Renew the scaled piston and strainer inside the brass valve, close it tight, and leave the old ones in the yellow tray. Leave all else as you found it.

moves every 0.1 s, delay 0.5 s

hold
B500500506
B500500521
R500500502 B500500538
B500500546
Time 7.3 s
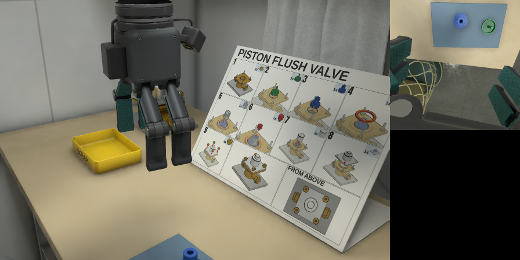C522 R485548363501600500542499409112e449431266

B500500542
B500500528
hold
R500500498
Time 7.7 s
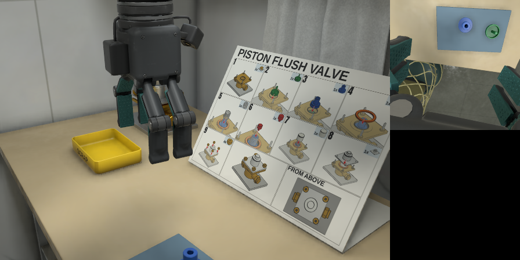C522 R485548370501600500546500411112e451431269

hold
hold
R499499501
hold
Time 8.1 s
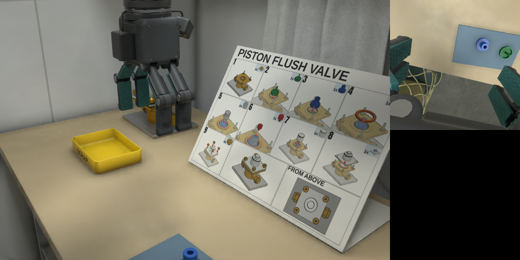C522 R483548388501600500555499416112e462431285

hold
hold
hold
R500499501
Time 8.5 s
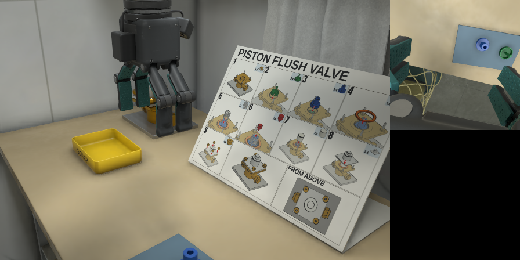C522 R484548387501600500555499416112e462431285

R501499503
R502499507499500499500e503500508
R504498512499500498500e505500512
R506496517499500498500e506500516
R506495521498499498500e508500521
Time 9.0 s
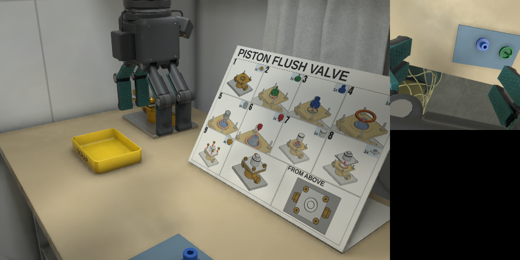C522 R483548387501600500555500416112e462431285

R506496525498499497500e509501525
R506496531498499497500e511503529
R504496535498499497500e512504532
R503496539499499497500e512506535
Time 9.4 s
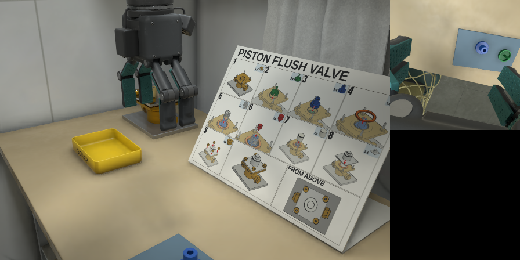C522 R485547391503600499554498416112e463431288

R501497543499499497500e513508537
R498497547499499498500e513511540
R495498550500499498500e513513541
R491499552501499498500e513515542
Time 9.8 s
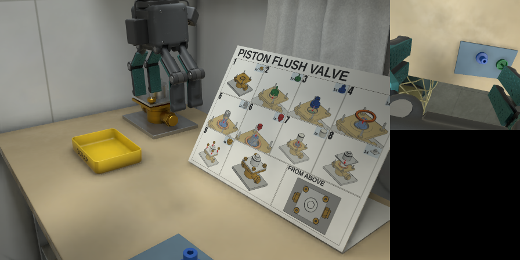C522 R488545403506600495555492417112e467431299

R487500553e512518543
R484501554501499500500e511521543
R481502554e510523543
R479501553502499501500e509524541
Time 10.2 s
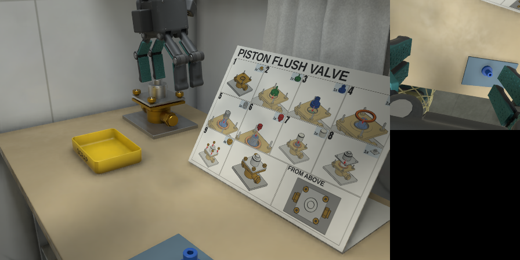C522 R488544423510599493556489418112e473435317

R477502550503499501500e508525538
R476502547503500502500e507526536
R475502543502500503500e505526534
R475502540502500503500e503525532
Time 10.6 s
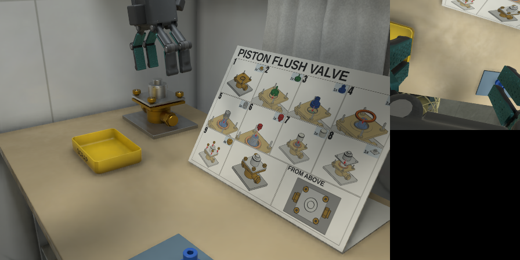C522 R482544446511599493557488419112e478442336

R476502536503500503500e502523528
R478501531503501503500e502522524
R481500526502501503500e501520521
R483501522501501503500e500518518
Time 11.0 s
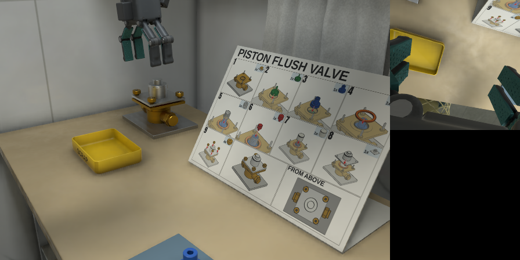C522 R472545468508600496558492419112e482453354

R486501517501500502500e500515514
R490500513501500502500e500511510
R493500508e500507507
R496500504
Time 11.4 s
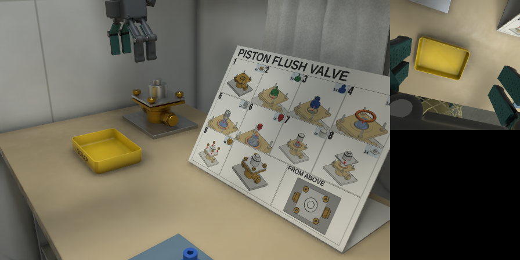C522 R463545484504600498557497418112e483464368

R499500501501500500500
hold
hold
hold
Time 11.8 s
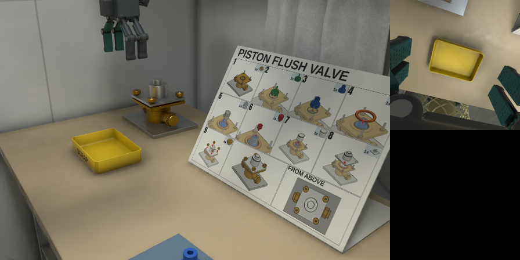C522 R457545491500600499557499418112e483470375

R506500511500513501481
R514500523499526501460e491499518
R519502531499536500460e488502526
R521505534500542500460e487503527
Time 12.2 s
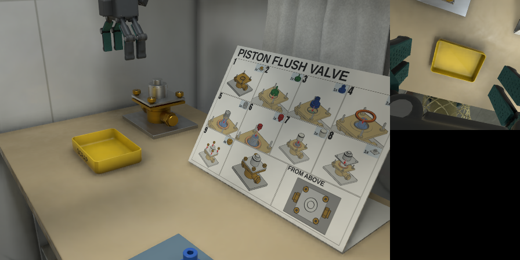C522 R457545491500600500557500418112e483471375

R519510531500545499470e486503527
R515516525500546499473e487503524
R511525518500545499500e491507519
R508531512500544499500e494508514
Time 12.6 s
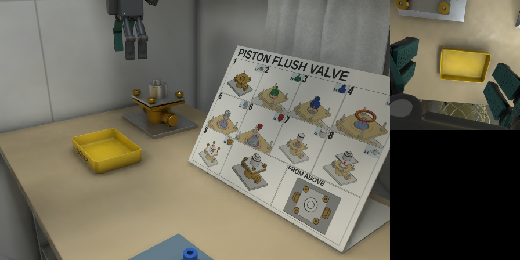C522 R461545498499600499533500406089e481470380

R504531506500537499497e496507509
R501525502501527499500e498504505
R500514500501514500500
hold
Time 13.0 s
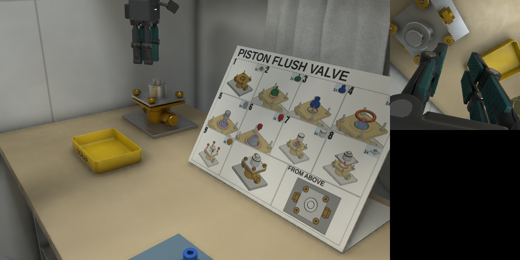C522 R469551510499600499465499406033e475472391

R500500499500501500500
hold
hold
R499508500
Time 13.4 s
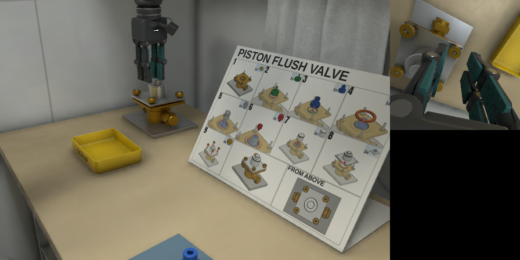C522 R471563513500600500425500434030e473476397

R498517501500500499500
R498523501e501512504
R499524500e503514502
R500522499e502512503
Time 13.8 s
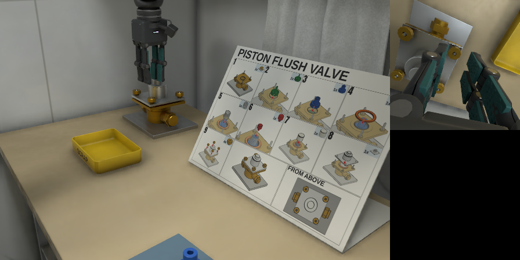C522 R471564513500600500423500436030e473476397

R500519500e501510503
R499511501
R499503501
hold
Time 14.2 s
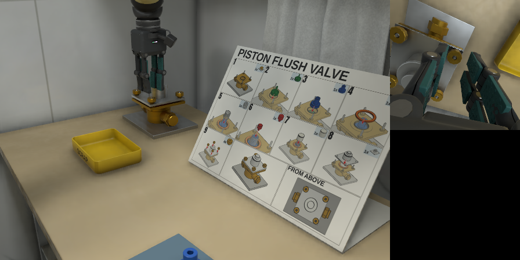C522 R470571513500600500423500436030e473479398

R500499500500499500484
hold
R500500500500500500500
hold
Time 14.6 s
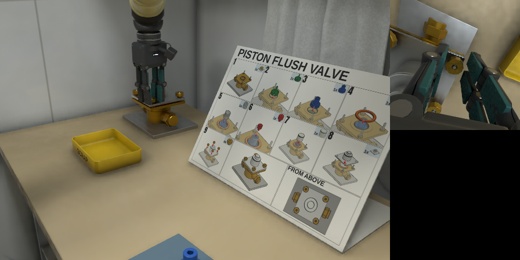C522 R470578513500600500423500436030e474483399

hold
R499500500500500500492
hold
hold
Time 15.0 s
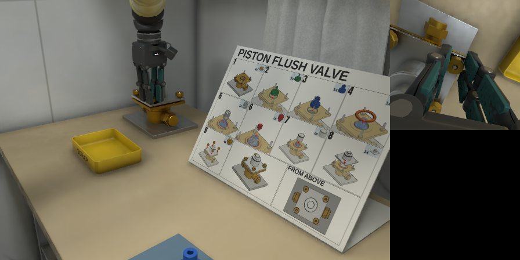C522 R470578513500600500424500435021e474483399

R499500500500478500500
R499500500500456500500e506512495
R499500500501449500500
R499500500501449501500e506512496
R499500500501449501500e506513496
R499500500501448500500e506513496
R499500500501448500500
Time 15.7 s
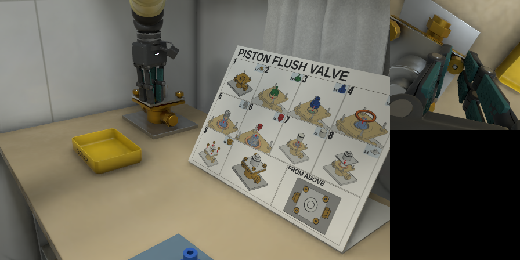C522 R470578513501600500441500420021e474483399

R499500500501448501500e504510498
R499500500500448501500e504513497
R499500500501449501500
R499500500501449501500e506517495
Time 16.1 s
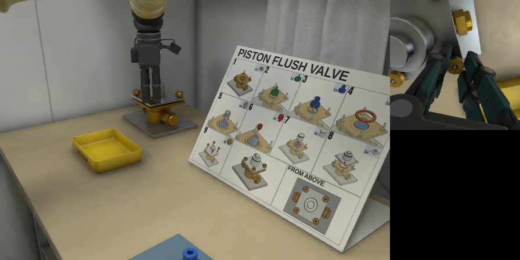C522 R470578513500600500515500401021e476489398

R499500500500450501500e505519497
R499500500500450501500e503514498
R499500500501451501500
R499500500501451501500e502507499
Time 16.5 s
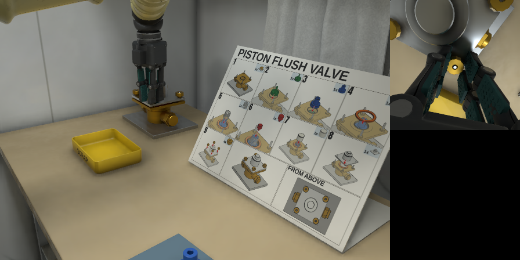C522 R470578513501600500587499450021e478494396

R499500500500451500500e502509498
R499500500500451500500
R499500500500450500500e501505498
R499500500501450500500
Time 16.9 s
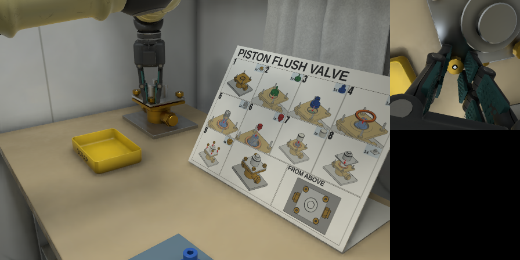C522 R470578513501600500599500515021e479499396

R499500500501451501500e502507498
R499500500500451501500e501508499
R499500500501451500500e501505500
R499500500501451500500e502506497
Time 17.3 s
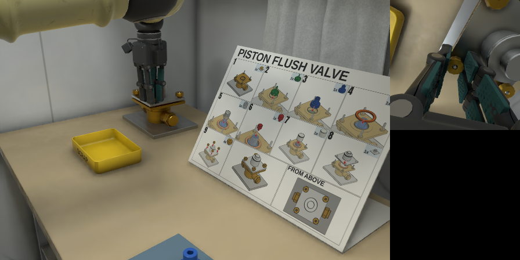C522 R471578513501600499562500579021e480501395

R499500500501451500500
R499500500500450501500e501505498
R499500500500455501500
R499500500500474501500
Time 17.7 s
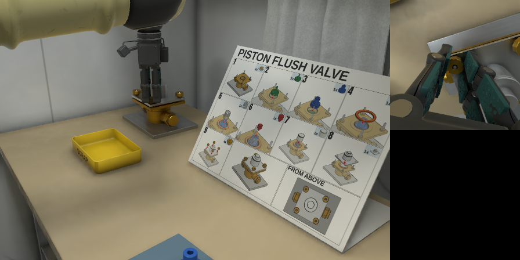C522 R471578513500600499491501600021e480504395

hold
hold
R499500499500501500510
R500500499500503500509
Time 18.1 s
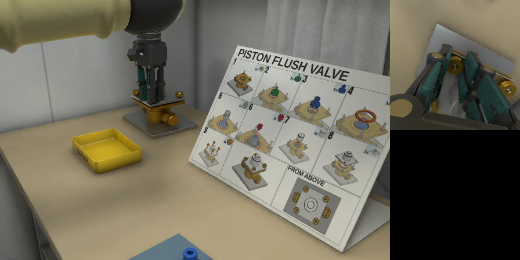C522 R470578513501600500425501566021e480505395

R500500499500508501500e501504499
R501500500500525501500
R501500500500541500500e500498500
R499499500500548500500
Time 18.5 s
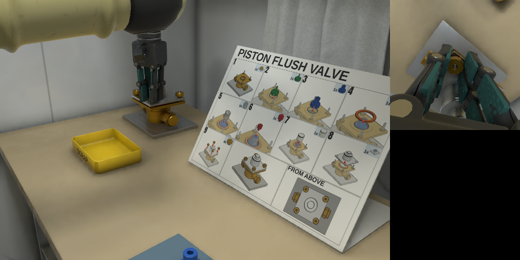C522 R470578513501600500416501555021e480505395

R498500500500549500500e495472503
R500500500499550500500e486448510
R501498500499551500500e484451511
R501498500500551500500
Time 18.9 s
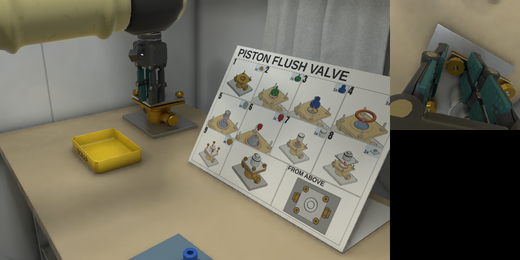C522 R471578513500600500442501581030e481505394

R501499499500552500500
R501500499499552500500e494488503
R499499501500551500500
R499500501500551500500e494488503
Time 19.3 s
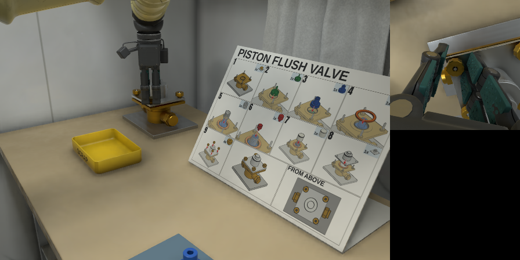C522 R470578513500600499505501600030e478493397

R500499500499551500500
R500500499499551500500e492488506
R500499500500552500500
R499499500500552500500e491486505
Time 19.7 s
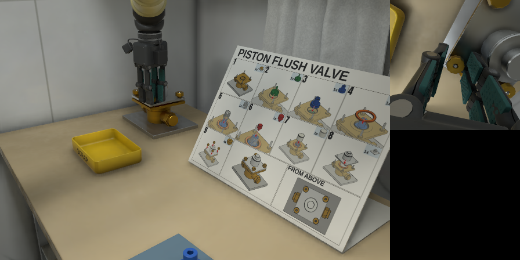C522 R471578513500600500575500566030e474483399

R499499500499552500500
R500500500499553500500e488486507
R500500500500554500500
R500499500500554500500e487484507
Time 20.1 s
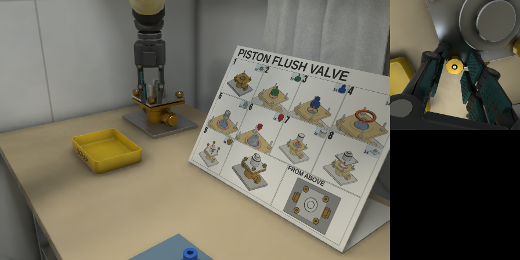C522 R471578513500600500600500493030e470478401

R500499500500554500500
R500500500499554500500e483485510
R500500500499554500500
R500499500500549500500e483486509
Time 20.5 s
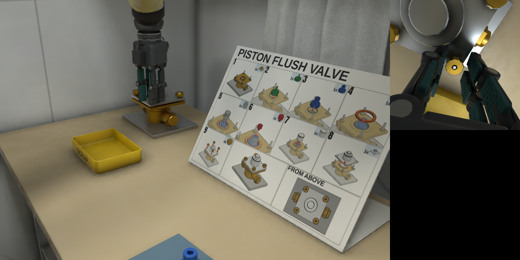C522 R470578513500600500564500423030e466471404

R500499500500528500500
R500500500500508500488
R501500500500498500500
R500500500500489500500
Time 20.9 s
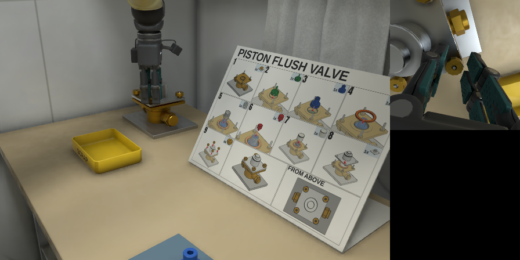C522 R470578513500600500485500401030e459464408

R500499500500471500500e511509494
R500499500500454500500
R500499500501447500500e519516490
R500499500501445500500
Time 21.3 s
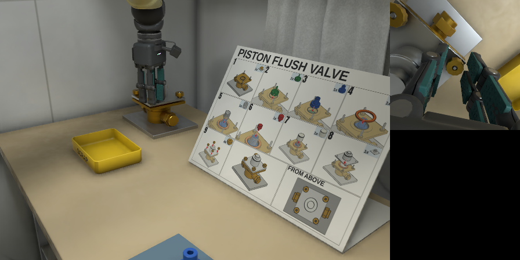C522 R470578513500600500452500412026e454460411

R500499500501445500500e518517490
R500499500501446500500
R500499500501446501500e515517491
R500499500501446501500
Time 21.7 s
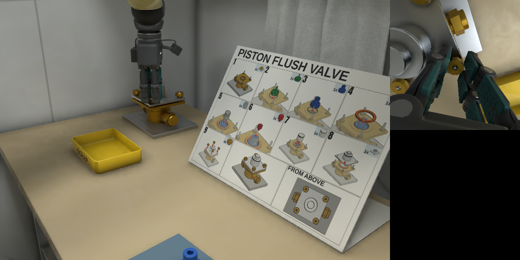C522 R470578513500600500502500400021e458463409

R500499500501447500500e512516493
R500499500501448500500
R500499500500449500500e509515495
R500499500500449500500
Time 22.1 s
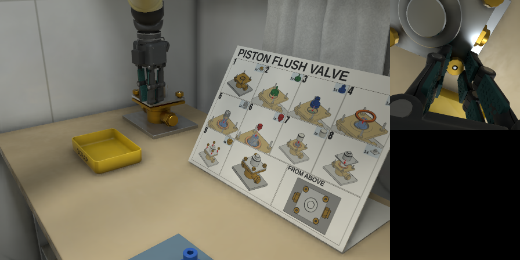C522 R470578513500600500576499435021e465470404

R500499500501449501500e508513495
R500499500501449501500e508513494
R500499500501448500500e508515495
R500499500500448500500
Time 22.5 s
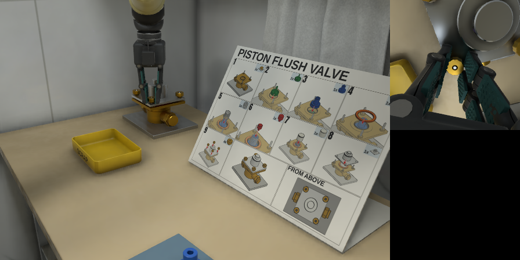C522 R470578513500600500600500510021e470477401

R500499500501449500500e505511498
R500499500501449500500
R500499500501448500500e505511497
R500499500501448500500
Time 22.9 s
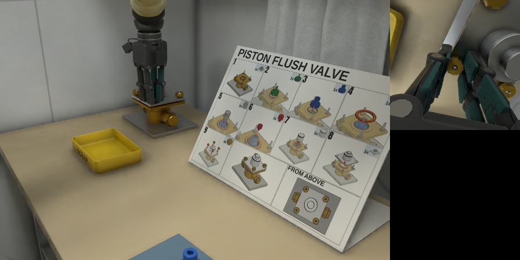C522 R470578513500600500563500578021e474483399

R500499500501448500500e504509497
R500499500501449500500
R500499500501459500500e504509497
R500499500500479500500
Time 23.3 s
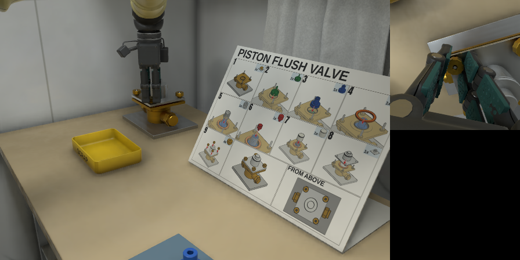C522 R470578513500600499489501599021e476488398

hold
hold
R500499500500503500510
R500499499500509500509
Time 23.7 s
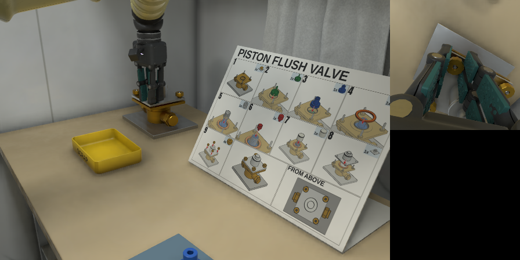C522 R470578513501600500423501563021e477492397

R500500499500526500500e496487502
R499500500500543500500
R499499501500551500500e495487503
R499500500500552500500
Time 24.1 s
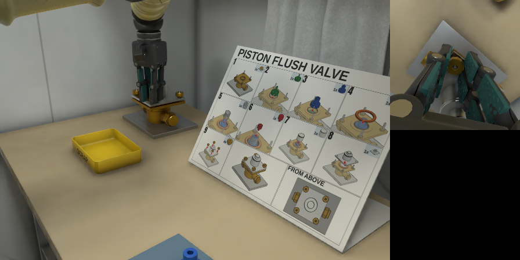C522 R470578513501600499416501555021e478494396

R500500499500551500500e496490503
R500500500499551500500
R500500500499552501500e494489504
R499499500500552500500e495489503
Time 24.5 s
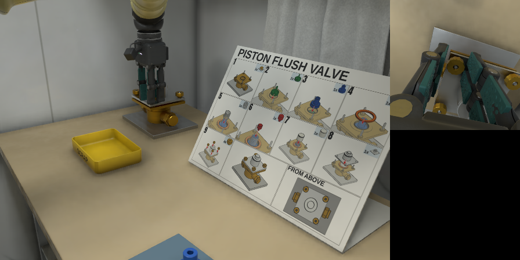C522 R470578513501600500451501587030e476489397

R499500500500551500500
R499499500500551500500e493487504
R500499500499552500500
R501500500499552500500e491487505
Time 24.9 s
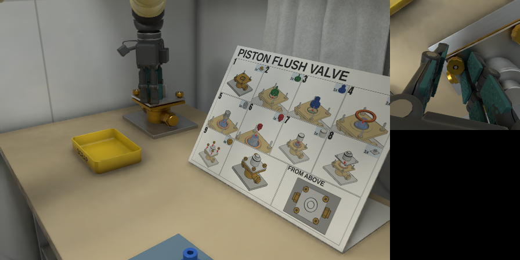C522 R471578513500600499528500596030e474485399

R500499500500552500500
R499500500500552500500e490485506
R500499500499554500500
R500500500499554500500e487486508
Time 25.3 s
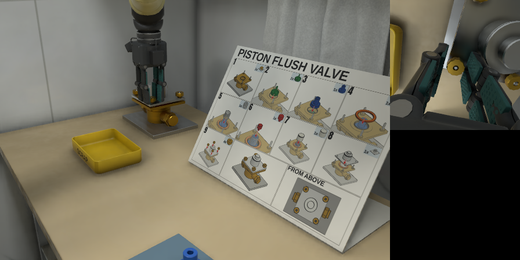C522 R470578513500600500588500547030e472479400

R500499500500554500500
R500500500500554500500e485485508
R499499500499554500500
R500500500499554500500e483485510
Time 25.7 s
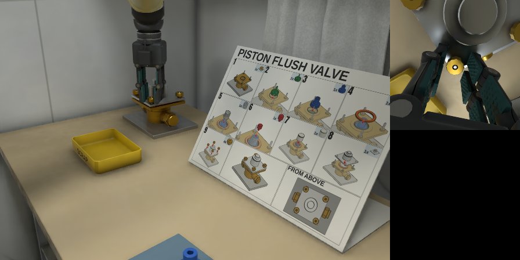C522 R470578513500600500595500469030e467473403

R500499501500554500500
R500500500500554500500e480486511
R499500500499543500500
R500499500499521500500
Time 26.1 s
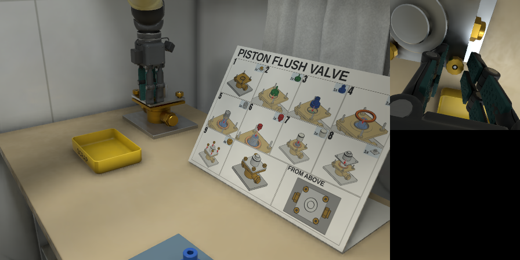C522 R470578513500600500531500405030e459464408

R501499501500504500488
R500500500500496500500
R499500499500484500500
R499500500501465500500e516509491
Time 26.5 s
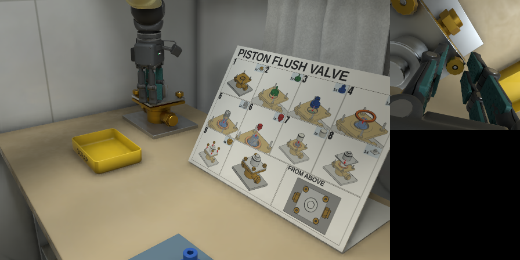C522 R470578513500600500461500408030e452459412

R500500500501451500500
R500500500501446500500e521516489
R500500500501445500500
R500500500501445500500e520518489
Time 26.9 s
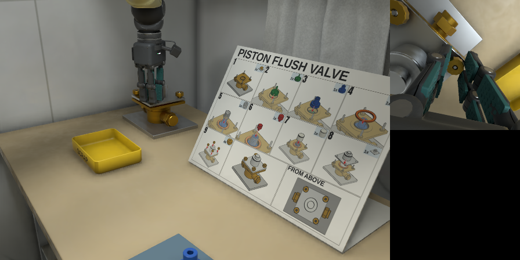C522 R470578513500600500457500410022e450458413

R500500501501446501500
R500500501501446501500e517518491
R499500500501446500500
R500500500501448500500e514516491
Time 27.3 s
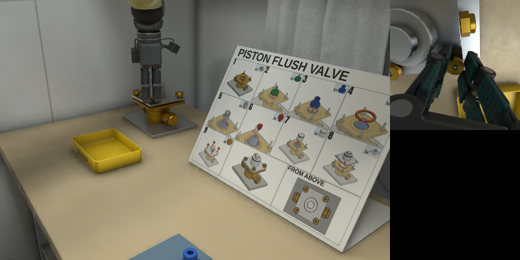C522 R470578513500600500529500404021e457463409

R500500500501449501500
R500500500500448501500e511517494
R500500500500448500500
R500499500501449500500e510515494
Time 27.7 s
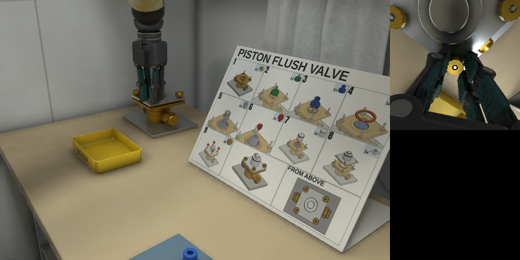C522 R470578513500600500590500457021e465470405

R500499500501449501500
R500499500501448501500e508514495
R500499500501448500500
R500499500501449500500e506511496
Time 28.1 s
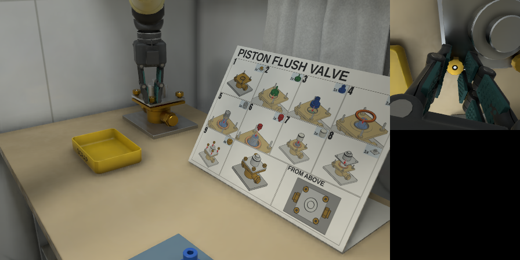C522 R470578513500600499594500535021e470477402

R500499500501449500500e506512497
R500499500501448500500e506513497
R500499500501448500500
R500499500501449500500e505511496
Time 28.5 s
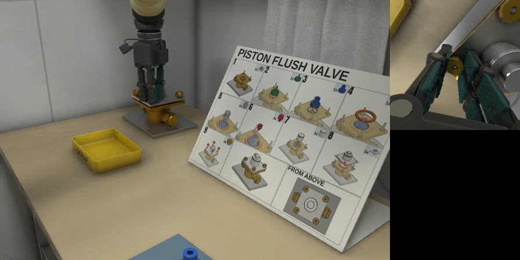C522 R470578513500600500541500591021e473483399

R500499500501449500500
R500499500501464500500
R500499500500485500500
hold
